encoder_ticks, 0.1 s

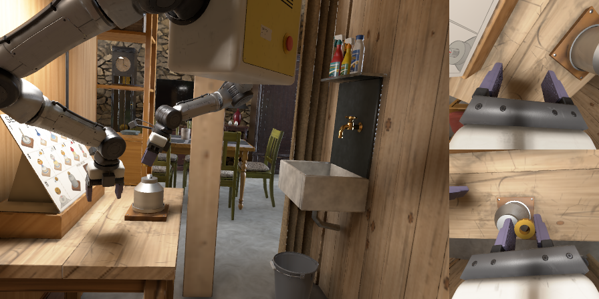R joints 56 44 -97 112 42 -53 -147, 431 -134 185, 27 29 -92, 74 -67 1, 35. L joints 58 28 -112 104 28 -59 -104, 398 68 111, 31 -15 -94, -42 -91 0, 73. Torso joints 582. Base. Camera -402 655 404, 54 -83 -14, -83 -55 7
2689,2550,950,3324,2525,1443,373,35,2706,2363,777,3229,2370,1380,867,73,582,0,0,2048

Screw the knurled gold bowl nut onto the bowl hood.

2673,2535,941,3366,2486,1416,396,0,2706,2362,777,3229,2370,1379,867,73,582,0,0,2048
